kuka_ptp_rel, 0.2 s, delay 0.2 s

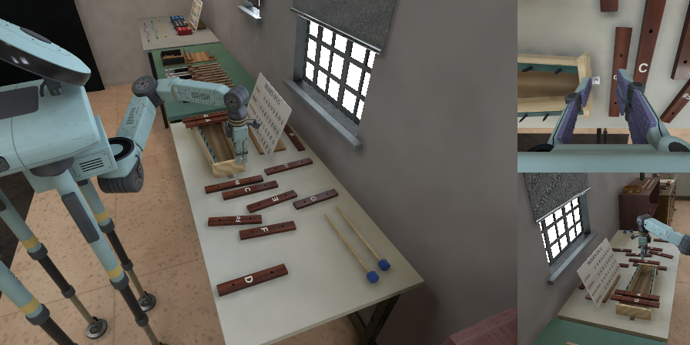R joints -62 110 78 113 67 93 -44, 653 8 116, 0 0 -100, -18 -98 0, 38. Torso joints 540. Base. Camera 243 -872 819, 38 68 -63, 87 -50 -1

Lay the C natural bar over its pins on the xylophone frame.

PTP_REL {A1 4.24, A2 -0.83, A3 3.43, A4 1.36, A5 2.25, A6 -3.02, A7 -4.44}
